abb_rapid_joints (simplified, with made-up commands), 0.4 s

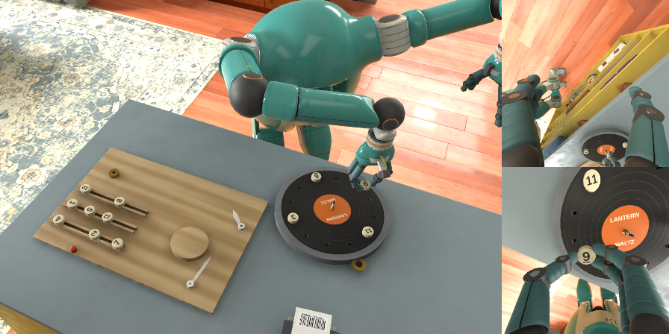R joints 136 43 -90 91 -68 83 -9, 491 5 99, 0 0 -100, -10 -100 0, 18, tips 0 -18 145, 12 17 147, -12 16 146. L joints 137 112 -84 119 -65 105 39, 370 382 185, 0 1 -100, 100 -2 0, 126, tips 0 75 145, 12 -74 147, -12 -74 146. Torso joints 374. Base. Camera 1119 -456 986, -64 16 -75, 24 97 0
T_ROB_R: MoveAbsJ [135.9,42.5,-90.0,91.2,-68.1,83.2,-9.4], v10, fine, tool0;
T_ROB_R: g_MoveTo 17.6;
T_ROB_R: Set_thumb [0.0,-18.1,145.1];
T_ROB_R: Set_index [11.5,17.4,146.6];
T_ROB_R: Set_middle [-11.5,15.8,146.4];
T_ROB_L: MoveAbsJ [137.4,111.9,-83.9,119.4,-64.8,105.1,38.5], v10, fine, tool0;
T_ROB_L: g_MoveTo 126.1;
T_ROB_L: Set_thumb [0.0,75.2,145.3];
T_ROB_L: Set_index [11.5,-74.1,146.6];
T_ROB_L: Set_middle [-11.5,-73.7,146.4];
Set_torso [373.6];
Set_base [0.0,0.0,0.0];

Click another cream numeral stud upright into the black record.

T_ROB_R: MoveAbsJ [133.6,37.5,-89.7,87.7,-70.5,82.0,-16.5], v100, fine, tool0;
T_ROB_R: g_MoveTo 2.8;
T_ROB_R: Set_thumb [0.0,-8.3,141.8];
T_ROB_R: Set_index [11.5,8.6,143.5];
T_ROB_R: Set_middle [-11.5,9.1,144.4];
T_ROB_L: Set_index [11.5,-73.3,146.2];
T_ROB_L: Set_middle [-11.5,-73.7,146.3];
Set_base [-0.1,-0.1,0.0];
